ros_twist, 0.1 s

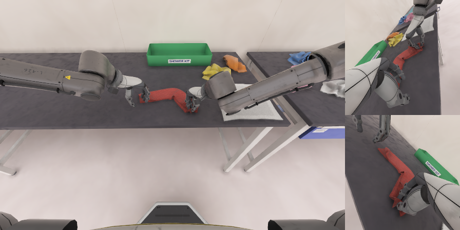R 584 -94 17, 0 1 -100, 87 49 1, 5, tips 17 39 135, 25 61 135, 7 61 135, -11 61 131. L 569 150 73, 0 0 -100, -67 74 0, 40, tips 14 -23 134, 25 -79 135, 6 -79 135, -11 -79 132. Base. Head 0 49. Camera 133 1 481, 66 0 -75, 0 -100 0

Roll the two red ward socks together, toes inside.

right_twist: {linear: {x: 0.010, y: 0.005, z: 0.005}, angular: {x: 0.00, y: 0.00, z: 0.00}}
right_gripper: {position: 0.000}
right_thumb: {thumb_x: 0.002, thumb_y: 0.012, thumb_z: 0.000}
right_index: {index_x: 0.000, index_y: -0.015, index_z: 0.000}
right_middle: {middle_x: 0.000, middle_y: -0.012, middle_z: -0.001}
right_ring: {ring_x: 0.000, ring_y: -0.015, ring_z: 0.000}
left_twist: {linear: {x: 0.000, y: 0.000, z: 0.000}, angular: {x: 0.00, y: 0.00, z: 0.00}}
left_gripper: {position: 0.040}
left_thumb: {thumb_x: 0.000, thumb_y: 0.000, thumb_z: 0.000}
left_index: {index_x: 0.000, index_y: 0.000, index_z: 0.000}
left_middle: {middle_x: 0.000, middle_y: 0.000, middle_z: 0.000}
left_ring: {ring_x: 0.000, ring_y: 0.000, ring_z: 0.000}
cmd_vel: {linear: {x: 0.000, y: 0.000}, angular: {z: 0.00}}
head: {pan: 0.00, tilt: 0.00}
